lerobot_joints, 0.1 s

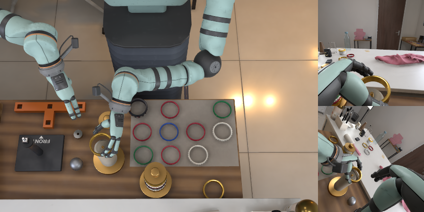R joints 82 84 -62 127 100 -77 70, 445 -208 312, 0 0 -100, 94 34 0, 81, tips 13 -10 103, 18 89 104, 3 90 105. L joints 53 4 -49 90 18 -85 134, 536 -142 192, 37 -65 -67, -91 -41 -11, 66, tips 13 0 104, 18 -77 106, 3 -82 105. Torso joints 301. Base. Camera 848 33 1283, -37 0 -93, 1 100 0
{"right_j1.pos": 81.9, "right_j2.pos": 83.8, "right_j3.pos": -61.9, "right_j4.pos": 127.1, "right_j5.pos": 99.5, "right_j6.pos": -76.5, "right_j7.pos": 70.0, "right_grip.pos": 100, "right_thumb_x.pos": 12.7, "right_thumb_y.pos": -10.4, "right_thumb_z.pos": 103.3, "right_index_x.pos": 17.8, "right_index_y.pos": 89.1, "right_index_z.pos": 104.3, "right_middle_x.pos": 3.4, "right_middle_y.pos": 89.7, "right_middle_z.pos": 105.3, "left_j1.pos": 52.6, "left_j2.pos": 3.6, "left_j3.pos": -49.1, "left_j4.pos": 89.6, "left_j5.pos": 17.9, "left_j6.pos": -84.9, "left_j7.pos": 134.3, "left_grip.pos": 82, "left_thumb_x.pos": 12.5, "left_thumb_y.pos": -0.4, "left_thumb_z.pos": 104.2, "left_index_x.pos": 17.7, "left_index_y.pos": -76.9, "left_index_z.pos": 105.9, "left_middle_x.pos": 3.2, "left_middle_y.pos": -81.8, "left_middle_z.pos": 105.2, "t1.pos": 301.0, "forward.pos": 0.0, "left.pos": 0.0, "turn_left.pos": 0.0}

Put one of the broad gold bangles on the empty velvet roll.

{"right_j1.pos": 81.8, "right_j2.pos": 83.8, "right_j3.pos": -61.9, "right_j4.pos": 127.1, "right_j5.pos": 99.4, "right_j6.pos": -76.4, "right_j7.pos": 70.0, "right_grip.pos": 100, "right_thumb_x.pos": 12.6, "right_thumb_y.pos": -10.3, "right_thumb_z.pos": 103.3, "right_index_x.pos": 17.8, "right_index_y.pos": 89.0, "right_index_z.pos": 104.3, "right_middle_x.pos": 3.4, "right_middle_y.pos": 89.6, "right_middle_z.pos": 105.3, "left_j1.pos": 52.5, "left_j2.pos": 3.6, "left_j3.pos": -49.1, "left_j4.pos": 89.4, "left_j5.pos": 18.0, "left_j6.pos": -84.9, "left_j7.pos": 134.1, "left_grip.pos": 63, "left_thumb_x.pos": 12.6, "left_thumb_y.pos": -5.6, "left_thumb_z.pos": 105.1, "left_index_x.pos": 17.8, "left_index_y.pos": -74.9, "left_index_z.pos": 105.9, "left_middle_x.pos": 4.2, "left_middle_y.pos": -76.8, "left_middle_z.pos": 105.2, "t1.pos": 301.5, "forward.pos": 0.0, "left.pos": 0.0, "turn_left.pos": 0.0}
